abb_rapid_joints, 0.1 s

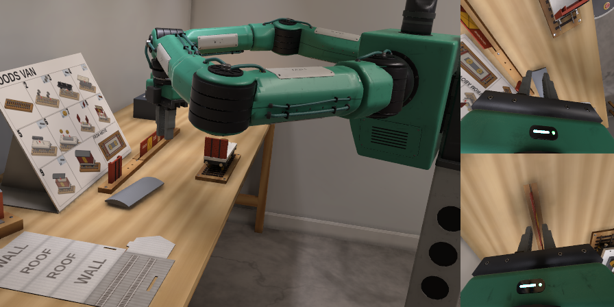R joints 96 -4 -104 47 -76 84 123, 720 73 86, 0 0 -100, -96 -29 0, 21. L joints 88 67 -81 111 92 -96 -67, 527 368 124, 0 -1 -100, -93 36 0, 23. Torso joints 595. Base. Camera -123 1309 463, 42 -85 -32, -88 -47 8
T_ROB_R: MoveAbsJ [96.1,-4.5,-103.7,47.4,-76.1,83.8,123.4], vmax, fine, tool0;
T_ROB_R: g_MoveTo 21.4;
T_ROB_L: MoveAbsJ [87.9,66.9,-81.3,111.2,91.7,-96.1,-66.7], vmax, fine, tool0;
T_ROB_L: g_MoveTo 23.5;
Set_torso [595.0];
Set_base [0.0,0.0,0.0];

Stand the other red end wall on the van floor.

T_ROB_L: MoveAbsJ [86.7,66.4,-81.1,103.6,89.6,-95.7,-55.0], vmax, fine, tool0;
T_ROB_L: g_MoveTo 23.3;
